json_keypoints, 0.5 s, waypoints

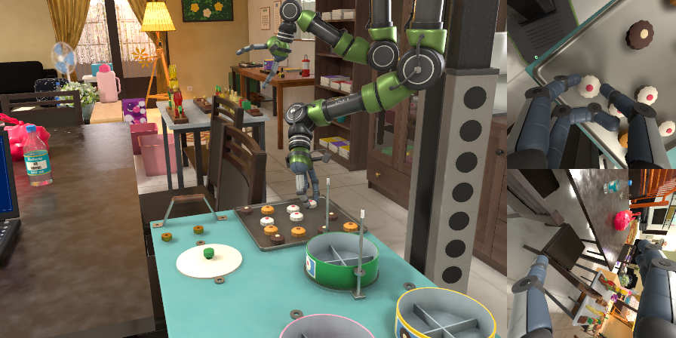R 475 -306 1146, 79 -17 -59, 58 -12 80, 126, tips 0 -75 146, 12 74 147, -12 74 147. L 341 172 821, -19 16 -97, 43 90 6, 4, tips 0 20 145, 12 -23 148, -12 22 98. Base. Camera 515 1289 1288, -2 -95 -31, -100 3 -3
{"right": {"points": [381.0, -285.3, 1217.4, 432.9, -296.4, 1087.3, 517.8, -314.6, 1204.9], "thumb": [0.0, -74.9, 145.6], "index": [11.5, 73.7, 146.7], "middle": [-11.5, 73.7, 146.7]}, "left": {"points": [362.9, 153.4, 937.8, 345.9, 182.9, 822.1, 335.6, 161.3, 820.6], "thumb": [0.0, 20.3, 145.3], "index": [11.5, -23.1, 147.9], "middle": [-11.5, 21.5, 97.7]}, "base": [0.0, 0.0, 0.000]}

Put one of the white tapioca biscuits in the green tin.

{"right": {"index": [11.5, 73.6, 146.8], "middle": [-11.5, 73.6, 146.8]}, "left": {"points": [345.5, 198.6, 990.2, 327.1, 226.0, 874.3, 318.8, 207.8, 873.1], "thumb": [0.0, 16.5, 144.4], "index": [11.5, -18.4, 146.8], "middle": [-11.5, 21.5, 97.9]}, "base": [0.0, -0.1, 0.000]}
